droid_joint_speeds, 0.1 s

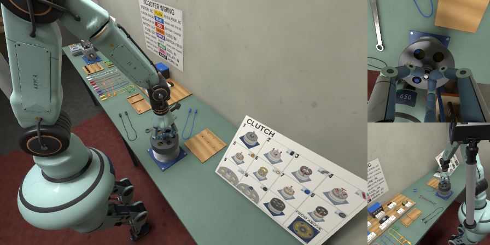R joints 17 12 131 4 30 91, 327 -102 147, 0 0 -100, -36 -93 0, 11, tips 0 -18 134, 8 7 130, -6 11 132. Torso joints 289. Base. Camera 109 -535 736, 41 55 -73, 79 -61 -2

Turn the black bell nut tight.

[0.00, 0.00, 0.00, -0.01, -0.01, 0.10, 1.00, 0.000, 0.007, -0.013, 0.000, 0.000, 0.000, -0.006, 0.000, 0.012, 0.000, 0.000, 0.000, 0.00]
